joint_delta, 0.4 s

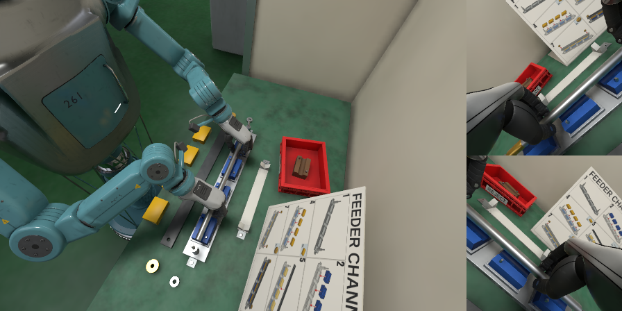R joints 40 17 -43 104 10 -89 45, 528 -104 59, 0 0 -100, 100 0 0, 6, tips 16 37 124, 21 58 125, 4 59 125. L joints 43 19 -47 104 12 -89 48, 528 103 59, 0 0 -100, -100 -1 0, 6, tips 16 -36 124, 21 -56 125, 4 -57 125. Torso joints 312. Base. Camera 642 -284 634, -18 53 -83, 94 35 3

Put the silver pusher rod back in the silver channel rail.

R498500500499501501500494t501509497i499493498m500498499 L498499499498499501500494t501491497i499506497m500503499 B500500500
